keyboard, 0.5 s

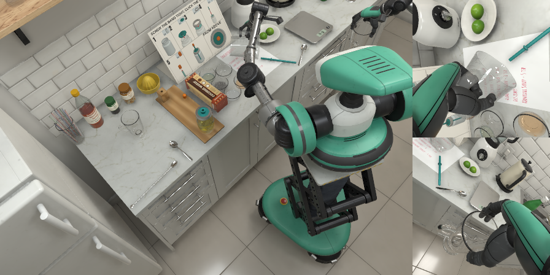R 572 1098 1159, -1 100 0, -68 -1 74, 73, tips 15 4 124, 23 93 126, 6 92 125, -10 43 56, -22 42 50. L 72 1174 1216, -36 85 -37, -12 -44 -89, 0, tips 31 -37 123, 21 -33 77, 6 -34 76, -7 -31 68, -41 -65 99. Base. Camera 2229, -11 85 51, 99 12 0

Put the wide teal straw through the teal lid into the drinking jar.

R> x15 L> d13 r26 s4 k2 l8 index -1 -1 0 ring -4 0 11
